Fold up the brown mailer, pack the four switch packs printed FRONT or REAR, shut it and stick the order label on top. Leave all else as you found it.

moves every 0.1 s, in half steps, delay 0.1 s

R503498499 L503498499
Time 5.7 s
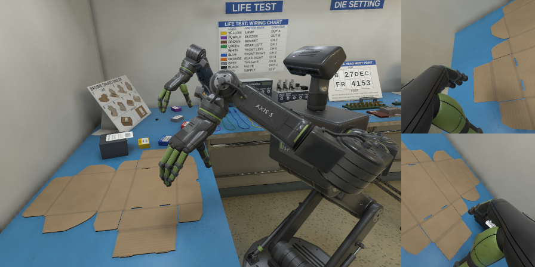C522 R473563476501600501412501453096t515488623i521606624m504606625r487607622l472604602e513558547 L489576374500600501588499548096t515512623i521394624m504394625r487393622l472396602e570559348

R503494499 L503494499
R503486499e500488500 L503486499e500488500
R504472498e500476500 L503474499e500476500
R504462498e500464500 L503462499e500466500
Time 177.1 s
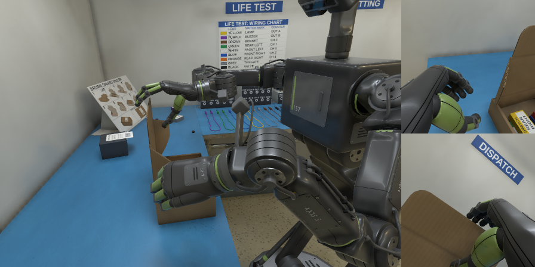C522 R464549405428568487433427488080t515499625i521595625m504595626r487595622l473596607e501538491 L487569349480574564598512517037t514479624i521427625m504427625r487427622l473425609e574590332

R492528502495500527500e502524501 L482496505506504499500
R508514505493500541500e502528501 L482496505506504499500
R522514507490500546500e502534497 L482496505506502499500
R529518506488500545500l499497501e503538492 L481496507506502499500
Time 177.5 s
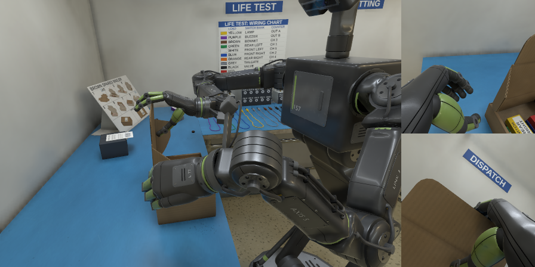C522 R462553405414549485452413490080t515499625i521595625m504595626r487595622l473598605e502543491 L483569350483571568598510515037t514479624i521427625m504427625r487427622l473425609e571588333

R538530507492500531500l499496502e503536492 L481494507506504499500
R543542511496500514500 L481494504506504499500
R540556511498500503500l499494503e511558497 L481496504505504496500
R532570509497500501500i500497501l499491505e518580505 L480496506505502496500
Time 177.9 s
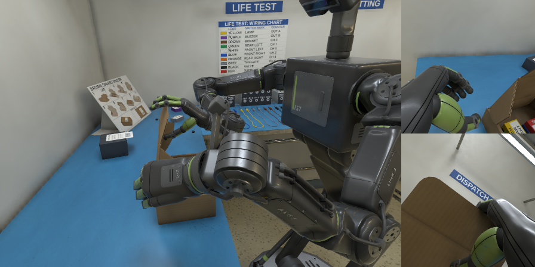C522 R471555407406530483471405494081t515499625i521597625m504595626r487595622l472604602e502549489 L480568351485569571599508513037t514479624i521427625m504427625r487427622l473425609e567586334

R519578507497500505500l499490505e526592507 L477498507506502499500
R513564506495500511500l499490504e529582506 L480498506506504499500
R508538505495500508500l499490504e520552506 L484494507506504499500
Rm500498500l500493503 L487492506506502499500
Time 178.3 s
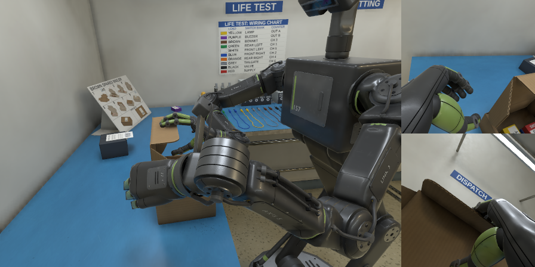C522 R475569407404524482477403495083t515499625i521597625m504598625r487596621l471592608e508568490 L474567352489565575599505510037t514479624i521427625m504427625r487427622l473425609e562583335

R502506504m500496500l501498501 L492496505
Ri500496501m500495500r501498500l500502499
Ri500496501l501502499 L501498503
Ri500495501m500495500r500498500l501502499
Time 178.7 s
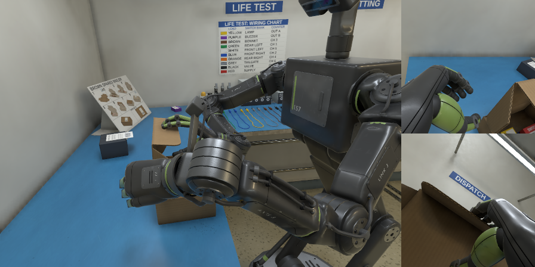C522 R476570408404523482477403496082t515499625i521597625m504597625r488596621l472591609e508568490 L473567352489564576599505510037t514479624i521427625m504427625r487427622l473425609e561582335

Ri500495500m500495500r500498500l501505498
Ri500495500m500494500l500506498
Ri500495500 L499498502
L499500502
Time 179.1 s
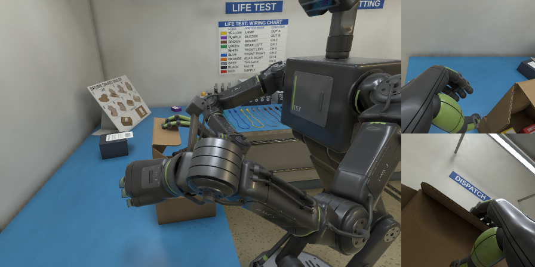C522 R476570408404523482477403496081t515499625i521596625m504596625r488595621l473595607e508568490 L473567352489564576599505510037t514479624i521427625m504427625r487427622l473425609e561582336

Ri500495501m500494500
Ri500494501
hold
Rm500494500
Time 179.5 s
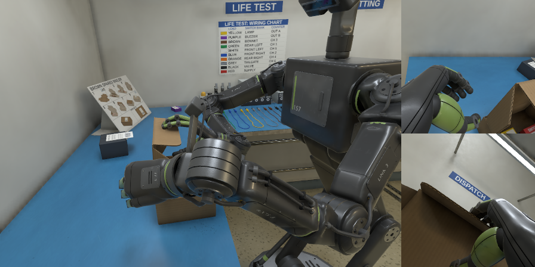C522 R476570408404523482477403496081t515499625i521595625m504595625r488595621l473596607e508568490 L473567352489564576599505510037t514479624i521427625m504427625r487427622l473425609e561582336

R509498508500500496500t500508499i500497500m500498500l500493502
R537486521502500489500t500511500i500499500m500499500l500491503e512520519
R559472537504500479500t500511500l500490502e522536533
R562466556505500463500t500512500m499500500l500486501e532546544
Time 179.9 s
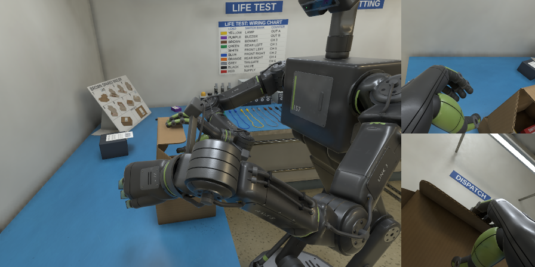C522 R481568410406528482472404494072t515508624i522595625m504595625r488594621l473589609e509570492 L473567352489564576599505510037t514479624i521427625m504427625r487427622l473425609e561582336

R546468567505498451500t500510500l500499500e534542547
R516476565503496443500t500501500i500498500m500499500l500505500e521516546
R491484556503494438500t500508499i499490501m500494500r500498500l500506500e503484544
R475490551504492437500t500506499i499491501l500501500e496464547
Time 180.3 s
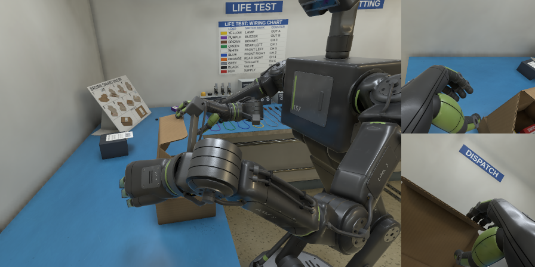C522 R488563422424562481439421490063t515516625i521594625m504595625r488594621l473588609e515577501 L473567353489564576599505510037t514479624i521427625m504427625r487427622l473425609e561582336

R474494559504492437500t500503499i499494500l500501500e500460559
R486496579499490438500t500501500i500495500m500496500r500499500l500501500e518462584
R492502595491488440500t500501500i500496500m500495500r500499500e545466613
R484512601478486446500t500503500i500496500r500498500l499500500 L502496504
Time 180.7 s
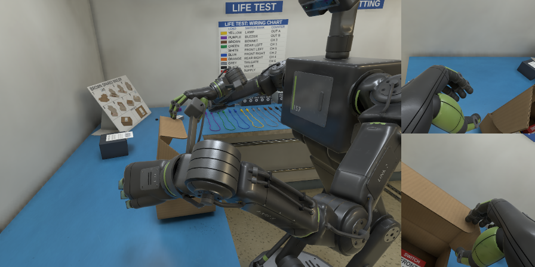C522 R485563436460589477412456484051t515521624i521585626m504591625r488592621l473589609e515569515 L473567352489564576599505510037t514479624i521427625m504427625r487427622l473425609e561582336

R468518600466484453500t500505499i500496499m500495500l500501500
R453522593457484459500t500506499i500495499m500495500r500498500
R438522579453486466500t501507499i500495500m500495501r500498500
R427514560454486471500t501508499i500495500m500495500r500498500
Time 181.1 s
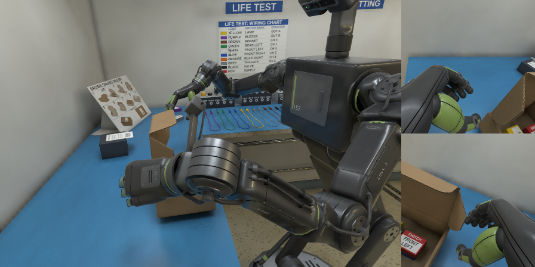C522 R476567458497585448403485480038t515528623i521579625m504583625r488589621l473590609e541559547 L473567353489564576599505510037t514479624i521427625m504427625r487427622l473425609e561582336

R427508534461488475500t500493502i500499501m500499501l500499500
R431500497470492481500i500496500m500495500r500488500l500488500
R437496465480494487500i500496500r500488500
R440494453483494489500m500495500r500488500l499489500 L504498498500502500500
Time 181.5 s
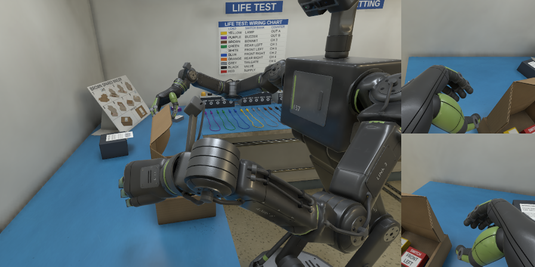C522 R461567458513570429403494476039t515522625i521574625m504578625r488579621l473580609e535566541 L472567353489565576599505510037t514479624i521427625m504427625r487427622l473425609e561582336

R450494459486494491500m500495500r500495500
R474496477t501513497i500494499m500497499r500497500l500498500 L504496500500500500500
R495496492t500499500i500499500m500499500 L504496500
Rt499497500i500501500m499499500
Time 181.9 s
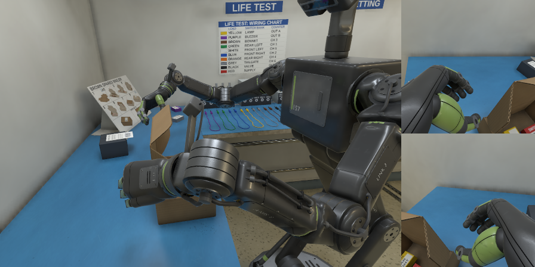C522 R454566453518565426404496473030t516527624i521570625m505574625r488574621l473575609e528569533 L472567353490565576599504509037t514479624i521427625m504427625r487427622l473425609e561581336

Rt499493501
Rm500499500
hold
R503498495
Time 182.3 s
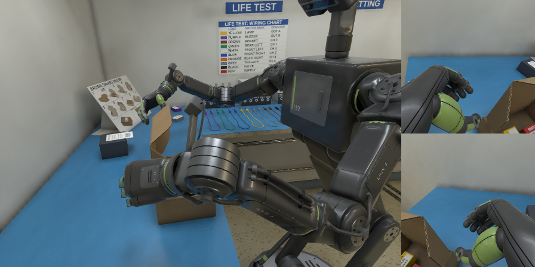C522 R454566453518565426404496473036t515521624i521573625m504573625r488574621l473576609e528568533 L473567353490565576599504510037t514479624i521427625m504427625r487427622l473425609e561581336

R503498495
hold
hold
R506498487 L499498513
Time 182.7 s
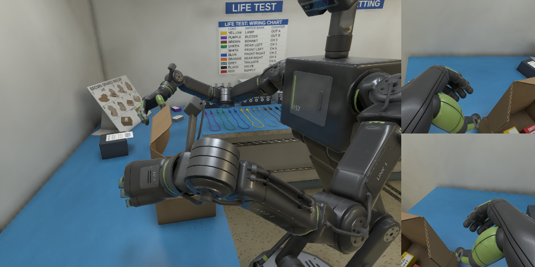C522 R454566452518565426404496474037t515521624i521573625m504573625r488574621l473576609e528569532 L473567353490565576599504510037t514479624i521427625m504427625r487427622l473425609e561581336

R506498471499500497500 L494498529501500498500
R507498462499502497500 L491498537
R507496459501502498500 L489498540499500497500
R509496456501502498500 L489498543499500497500
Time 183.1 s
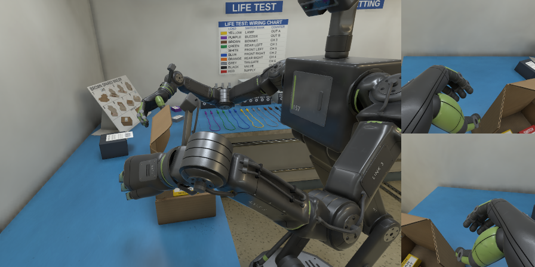C522 R455566445518564426403497474037t515521624i521573625m504573625r488574621l473576609e525570529 L470567360491565576600503509037t514479624i521427625m504427625r487427622l473425609e559582339

R511498457499502497500 L493496545501500498500
R523502460 L507500545501500498500
R536502466 L521504542
R538506465501500503500 L524508541501500503500t501501500
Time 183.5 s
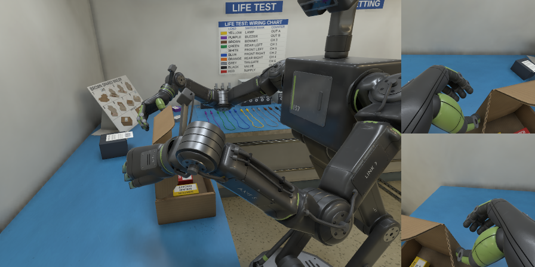C522 R458567438518564425403499475036t514521624i521573625m504573625r488574621l473576609e524571526 L470567368492564576600501509037t514478624i521427625m504427625r487427622l473425609e558583342

R533510462500500507500 L520510543500500507500
R530520467498500515500 L519518538498500515500
R531526477496500526500t502499500 L521526530494500525500t502501501
R536528492494500532500 L530530519494500532500
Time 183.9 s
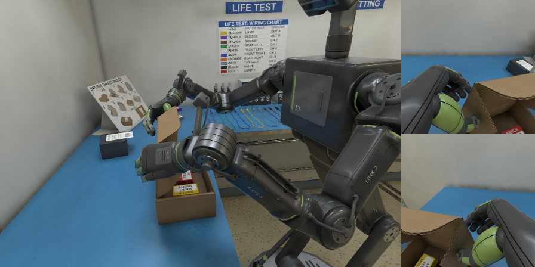C522 R465571431511565425404488475037t514521624i521573625m504573625r488574621l473576609e528575527 L475572378485565575599513509038t514480624i521427625m504427625r487427622l473425609e564593346

R540530500494500536500 L537532512494500536500
R538536503493500538500 L539536506493500538500
R534538502493500538500t501501500 L533540504493500538500i500502500
R528540504494500539500t500505499r500495500l500495500 L527542503493500538500m500501501
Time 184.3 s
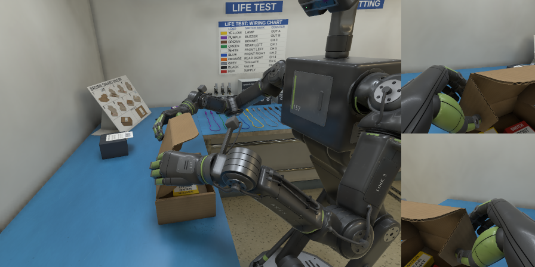C522 R472578431494561421411461476039t515519624i521574625m504574625r488574621l473576609e540582533 L482579380467562571591540507040t515480625i521426626m504426625r487427622l473425609e580604350

R524542503494500539500t501510499i500496500m500498500 L522542502493500538500t501499500e572532505
R521542501493500538500t501515497i500493499m500496499 L521542501493500538500i499503499m501502500e569524503
R518540502495502535500 L518542502495500535500m501503499e556520512
R510526499498502522500t501508498m500496499r500499500l500498500 L510528499498500522500t500498499
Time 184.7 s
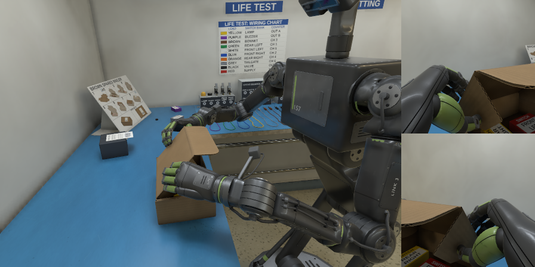C522 R476585432477553418426436479027t515529623i521571625m504572625r488569622l473571609e551589534 L485586380451554569577564505039t516481625i521427625m505426626r487427622l473425609e594610352

R503512499t501502500i499497500m500497500l500497500
Rt501499501i499499500 Lt500496499
Rt501497501m500499500 Li500501500m499502500r500503500l500504500
Rt501497501i500501500 Lt501491499i500503500r500505500l500505500
